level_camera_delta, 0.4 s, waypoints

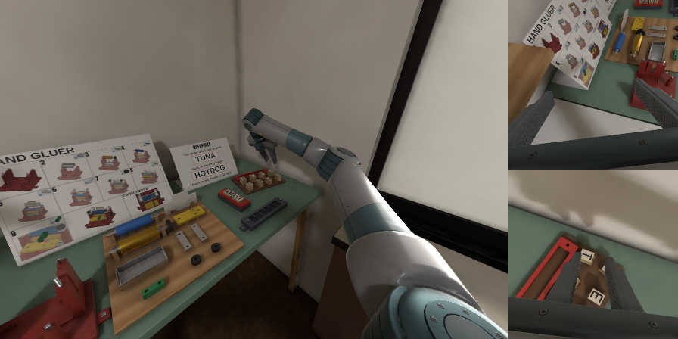R 83 326 802, 33 82 47, 83 -1 -56, 38. L -634 112 120, 23 67 70, 93 7 -37, 128. Base. Head -38 25. Camera 437, 0 43 90, 100 0 0

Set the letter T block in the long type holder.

R508549532499527502500 L500500500 B500500500
